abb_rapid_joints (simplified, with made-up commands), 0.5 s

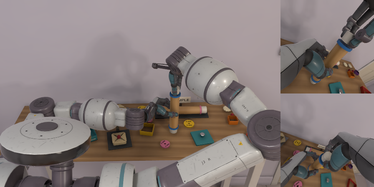R joints 30 118 24 117 94 -66 52, 656 -403 274, 0 1 -100, 98 -21 0, 29, tips 19 33 153, 34 82 155, 8 82 154. L joints 122 5 -88 110 21 -68 150, 656 -399 142, 17 -88 -45, -98 -18 -1, 36, tips 23 -29 153, 35 -85 154, 10 -86 154. Torso joints 275. Camera -388 -297 1015, 81 5 -59, 3 -100 -3
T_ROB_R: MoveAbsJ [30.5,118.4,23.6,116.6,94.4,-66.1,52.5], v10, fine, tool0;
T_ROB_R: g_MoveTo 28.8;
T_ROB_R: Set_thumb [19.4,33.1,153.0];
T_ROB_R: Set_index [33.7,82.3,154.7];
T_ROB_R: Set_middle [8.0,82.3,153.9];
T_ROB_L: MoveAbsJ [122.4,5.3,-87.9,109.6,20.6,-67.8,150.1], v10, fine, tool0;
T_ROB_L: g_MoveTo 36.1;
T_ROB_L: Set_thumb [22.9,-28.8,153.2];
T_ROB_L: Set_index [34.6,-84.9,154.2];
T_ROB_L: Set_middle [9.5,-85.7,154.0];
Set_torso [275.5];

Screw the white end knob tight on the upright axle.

T_ROB_R: MoveAbsJ [24.1,133.7,24.3,115.2,94.5,-82.9,100.7], v150, fine, tool0;
T_ROB_R: g_MoveTo 14.0;
T_ROB_R: Set_thumb [25.6,70.7,139.1];
T_ROB_R: Set_index [30.7,62.2,147.8];
T_ROB_R: Set_middle [7.8,65.8,147.1];
T_ROB_L: MoveAbsJ [122.4,4.9,-88.1,109.3,20.5,-68.0,150.1], v10, fine, tool0;
T_ROB_L: g_MoveTo 21.3;
T_ROB_L: Set_thumb [24.5,-65.8,141.1];
T_ROB_L: Set_index [32.0,-66.2,148.4];
T_ROB_L: Set_middle [8.0,-66.3,146.9];
